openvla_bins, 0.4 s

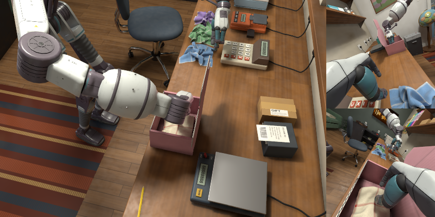R 73 24 1226, 2 53 85, 41 -78 48, 18, tips 21 31 153, 23 85 155, 9 54 93. L 249 -311 1445, -13 81 58, -7 -59 81, 27, tips 21 -25 153, 22 -91 155, 9 -54 93. Base. Camera 1743, 0 -66 -75

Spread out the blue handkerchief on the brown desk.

128 126 126 129 129 129 39 128 128 128 128 128 128 128 128 128 128 128 128 128 128 128 59 128 128 128 128 128 128 128 128 128 128 128 128
